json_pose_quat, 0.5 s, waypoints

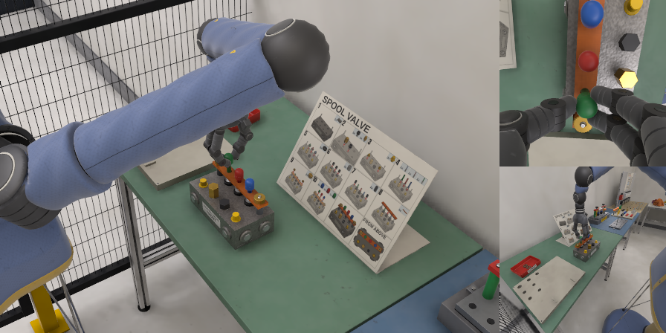R 636 -162 143, 0 0 -100, -99 12 0, 12, tips 0 -17 176, 15 18 178, -15 16 178. Base. Camera -191 -1191 1174, 51 59 -63, 75 -66 0
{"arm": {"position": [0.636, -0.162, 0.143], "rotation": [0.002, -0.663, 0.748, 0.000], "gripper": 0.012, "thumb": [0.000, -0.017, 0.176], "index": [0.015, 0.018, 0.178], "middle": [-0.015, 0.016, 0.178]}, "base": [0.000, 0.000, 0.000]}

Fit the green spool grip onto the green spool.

{"arm": {"position": [0.636, -0.161, 0.123], "gripper": 0.000, "thumb": [0.000, -0.002, 0.170], "index": [0.015, 0.005, 0.173], "middle": [-0.015, 0.005, 0.174]}}
